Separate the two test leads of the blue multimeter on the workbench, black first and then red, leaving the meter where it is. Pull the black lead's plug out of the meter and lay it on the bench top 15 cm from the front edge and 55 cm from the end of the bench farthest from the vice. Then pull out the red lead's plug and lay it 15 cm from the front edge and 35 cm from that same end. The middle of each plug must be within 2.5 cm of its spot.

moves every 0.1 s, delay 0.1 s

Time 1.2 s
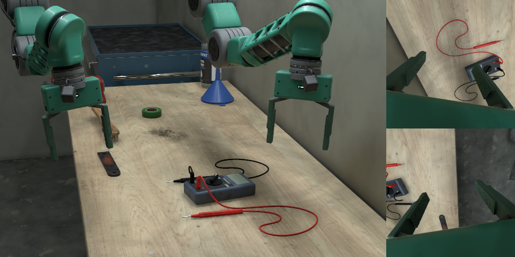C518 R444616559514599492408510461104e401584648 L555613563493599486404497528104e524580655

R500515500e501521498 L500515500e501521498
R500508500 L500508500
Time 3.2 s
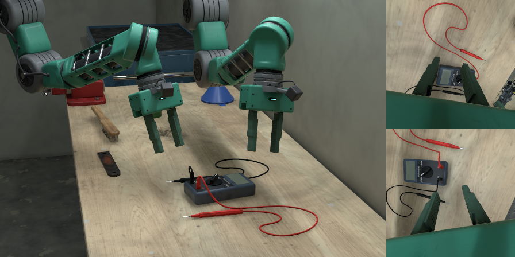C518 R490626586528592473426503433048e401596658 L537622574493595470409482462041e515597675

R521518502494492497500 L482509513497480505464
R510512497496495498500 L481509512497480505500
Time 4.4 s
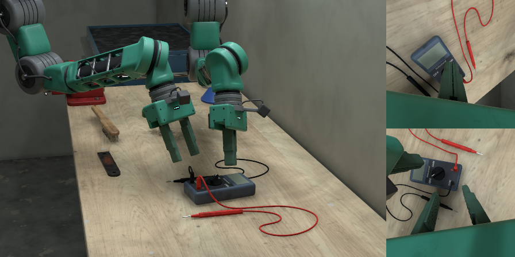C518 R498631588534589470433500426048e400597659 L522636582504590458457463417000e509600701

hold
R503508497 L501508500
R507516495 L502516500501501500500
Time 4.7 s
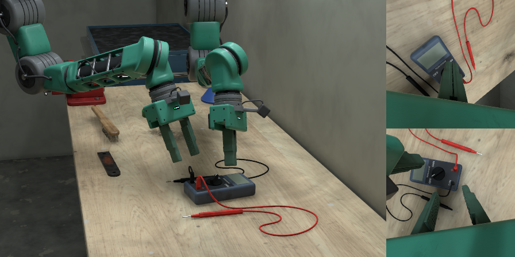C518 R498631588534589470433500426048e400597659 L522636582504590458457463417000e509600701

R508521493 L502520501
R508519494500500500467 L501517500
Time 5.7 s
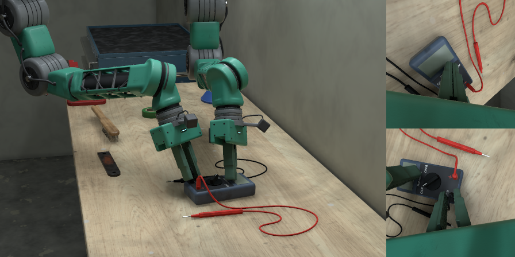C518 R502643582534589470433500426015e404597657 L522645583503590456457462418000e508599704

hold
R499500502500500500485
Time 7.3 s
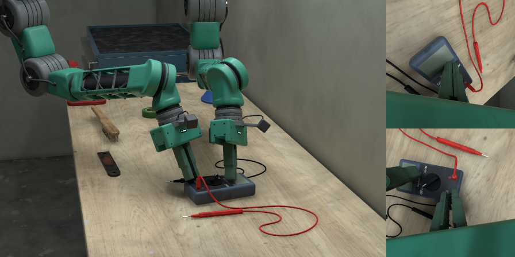C518 R502643582534589470433500426008e404597657 L522645583503590456457461419000e508600704

R498475502
R499484503
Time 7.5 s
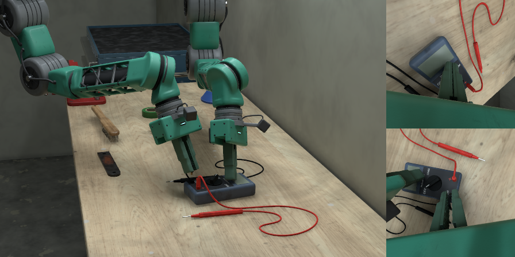C518 R501637582534589469433500426008e404597657 L522645583503590456457461419000e508599704

R500494503
hold
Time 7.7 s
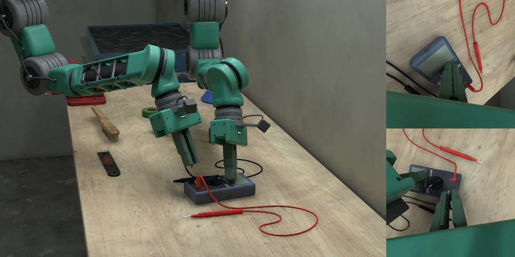C518 R501635582534589469433500426008e404597656 L522645583503590456457461419000e508599704

hold
hold
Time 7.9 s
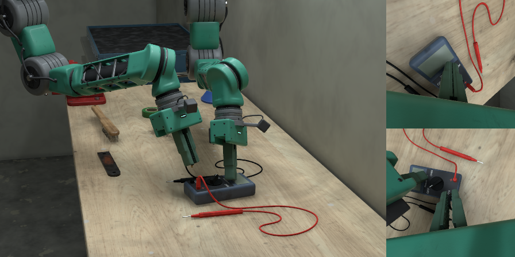C518 R502634582534589469433500426008e405597656 L522645583503590456457461419000e508599704

hold
hold
R498501504
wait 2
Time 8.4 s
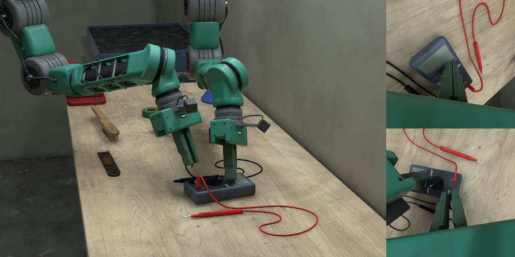C518 R501634582534589469433500426008e405597656 L522645583503590456457461419000e508599704

hold
R495502505504501504500
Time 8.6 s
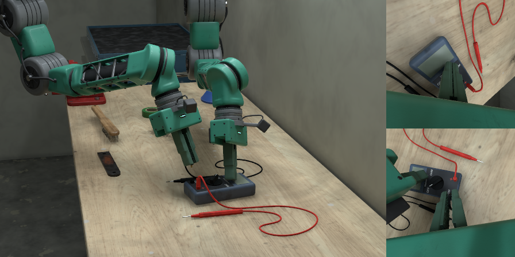C518 R501634582534589469433500426008e404597656 L522645583503590456457461419000e508599704

R489503507508502507500
R484503509512503511500
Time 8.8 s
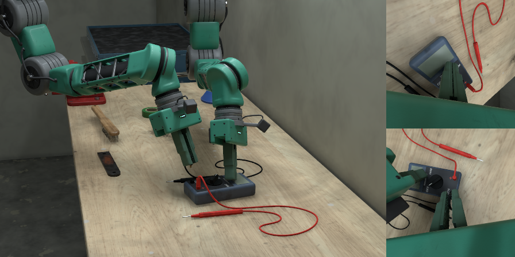C518 R500635583531591472433500426008e405597656 L522645583503590456457461419000e508599704

R480505510514503513500
R479504510516503515500
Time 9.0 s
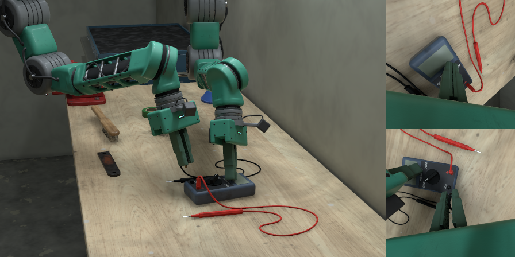C518 R497635584524595478431501428008e407596654 L522645583503590456457461419000e508599704

R478505511516503515500
R479504511516503515500
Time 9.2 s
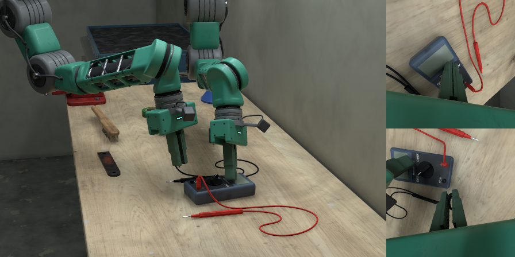C518 R493636586514598488429502429008e410594652 L522645583503590456457461419000e508599704

R478505512516503515500
R477505511516503515500
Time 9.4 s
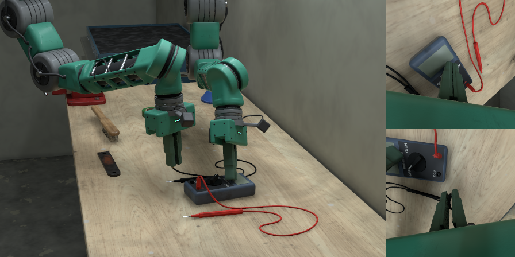C518 R489637588505600498428502431008e413592649 L522645583503590456457461419000e508599704

R477506512516503515500
R477508512516503515500
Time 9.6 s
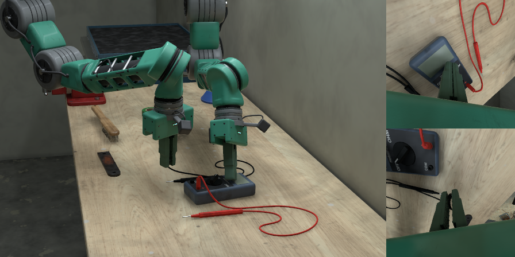C518 R485638589495599509426502432008e416590646 L522645583503590456457461419000e508599704

R477509512516502514500
R476510512516502514500e511476485 Le500501503
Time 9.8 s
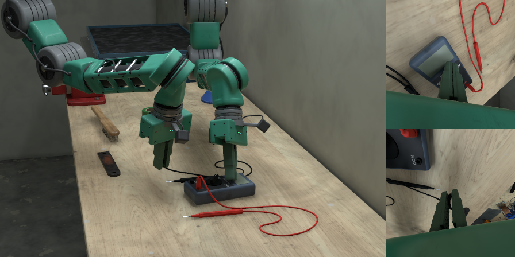C518 R480639591486597519425502434008e418587643 L522645583503590456457461419000e508599704

R476511512516503514500e512470484 Le500502503
R478514511515503514500e514471482 Le500503503
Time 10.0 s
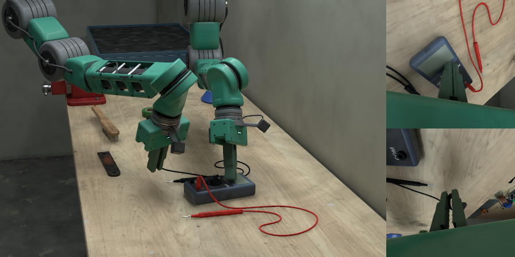C518 R476641593477593530424502435008e421583640 L522645583503590456457461419000e508600704

R482518510514502513500e516478480
R488521508511502511500e518485480
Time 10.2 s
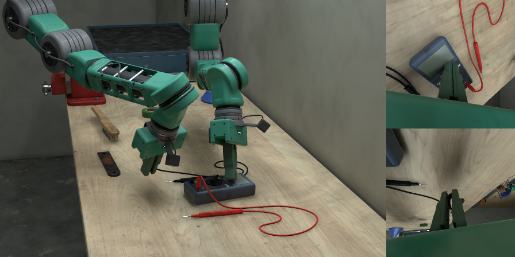C518 R472644595470587539422501437008e423577636 L522645583503589456457461419000e508600704

R493522506509502509500e517490482
R496518505e511495488
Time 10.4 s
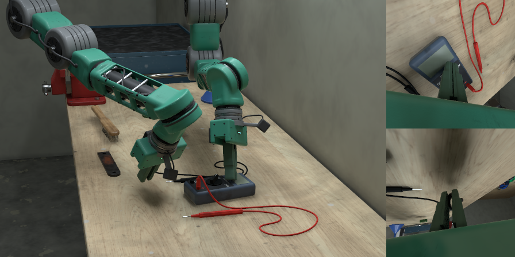C518 R470648595464581546421500438008e427574632 L522645583503590456457461419000e508600704

R498511504
R499505503500500500500
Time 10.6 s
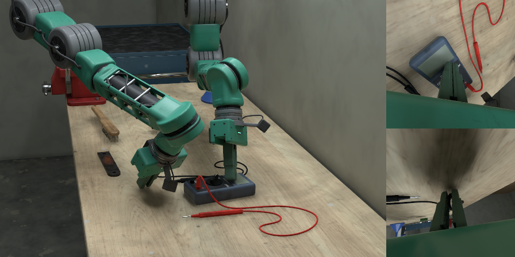C518 R470651596462579549421500439008e429573629 L522645583503590456457461419000e508600704

hold
hold
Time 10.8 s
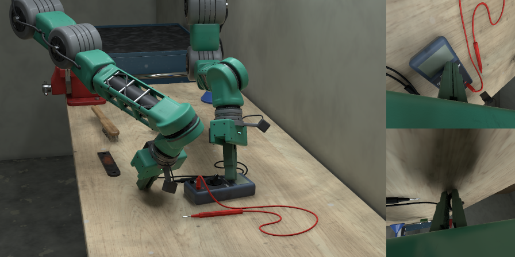C518 R470652596462579549421500439008e430573629 L522645583503590456457461419000e508600704

hold
R499501503500500500512
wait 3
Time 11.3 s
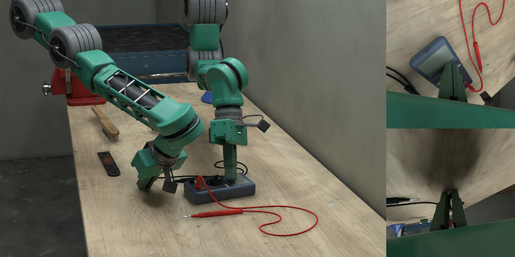C518 R470652596462579549421500439008e430573629 L522645583503590456457461419000e508600704

hold
hold
hold
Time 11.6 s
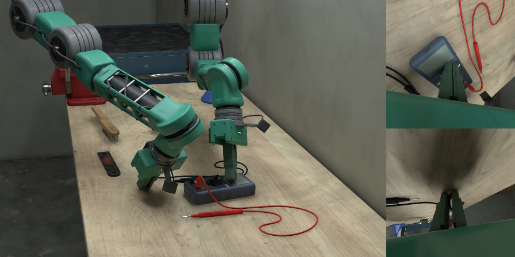C518 R470652596462579549421500439008e430573629 L522645583503590456457461419000e508600704

hold
hold
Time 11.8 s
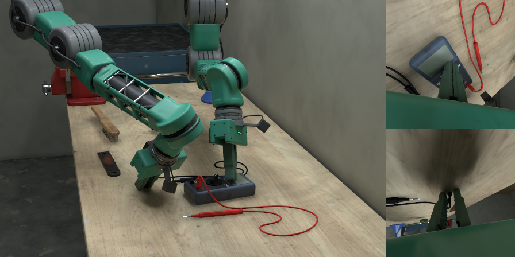C518 R470651596462579548421499439019e430573629 L522645583503590456457461419000e508600704

hold
R500500503500500500511
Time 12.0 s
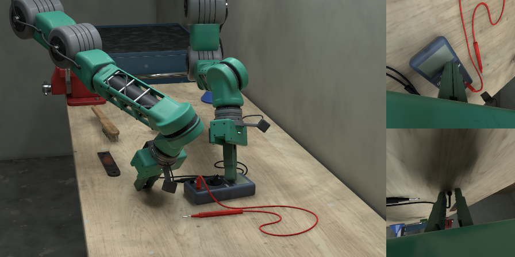C518 R470651596462579548421499439019e430573629 L522645583503590456457461419000e508600704

R504490498499499498500
R509479492497498496500
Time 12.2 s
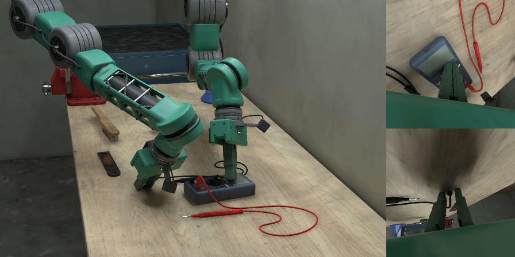C518 R470651596462579548421499439020e430573629 L522645583503590456457461419000e508600704

R515468485494497492500
R518467484491495489500
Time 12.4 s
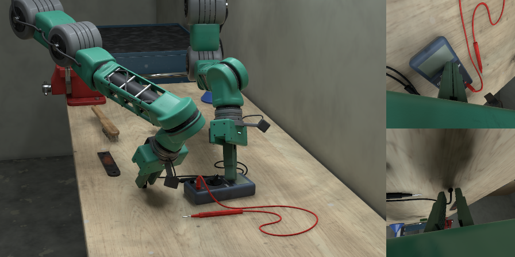C518 R471648594463581546422500438021e430571629 L522645583503590456457461419000e508600704

R518473486489494486500e489500513
R516483491488493485500e486508517
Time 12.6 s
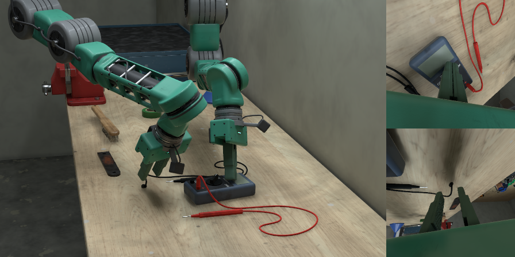C518 R475641590468586541424502436030e429569630 L522645583503590456457461419000e508600704

R514489494488494485500
R514491495488494485500
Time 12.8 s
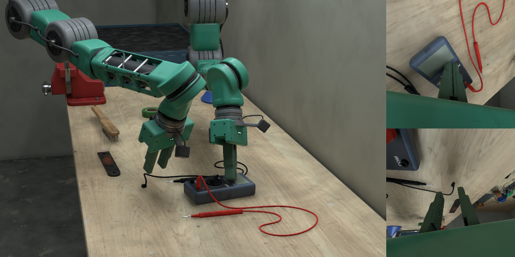C518 R478637588475591532427504432030e426570633 L522645583503590456457461419000e508600704

R515491495488494485500
R515493495488493486500
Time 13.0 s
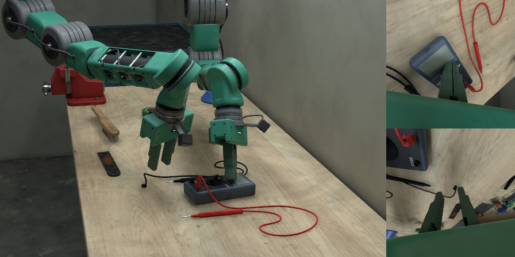C518 R481635586484596523430506429030e423574637 L522645583503590456457461419000e508600704

R516494495488493486500
R516494494488493485500
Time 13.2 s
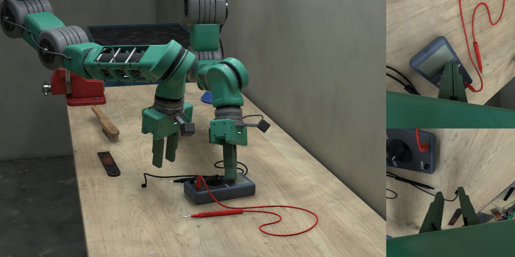C518 R484633585492599515434506425030e420577640 L522645583503590456457461419000e508600704

R515495494488494485500
R515496495488494485500
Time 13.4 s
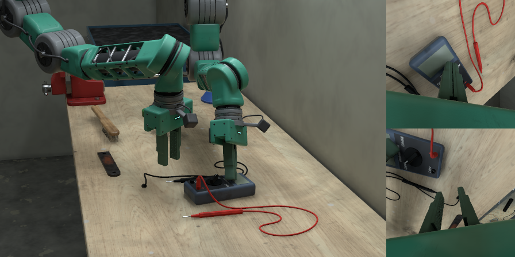C518 R488632583502600506439506421030e417580643 L522645583503590456457461419000e508600704

R516498495488494485500
R516498495488493485500
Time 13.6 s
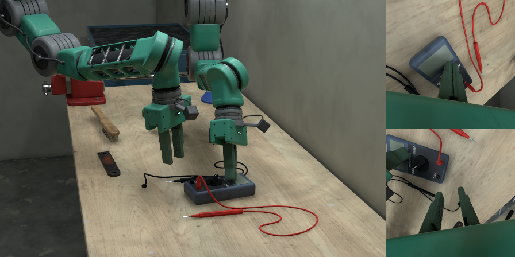C518 R491631581511599498442505418030e414582646 L522645583503590456457461419000e508600704

R515500495488494485500
R514501496488494486500
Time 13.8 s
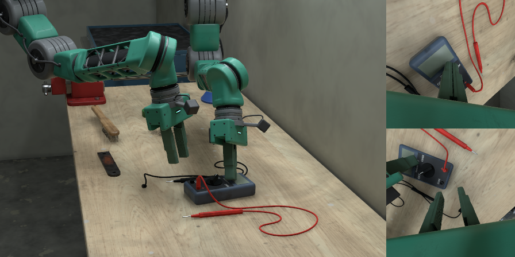C518 R494630580521597491447504416030e411585649 L522645583503590456457461419000e508600704

R511506497490495488500
R509508498492496490500
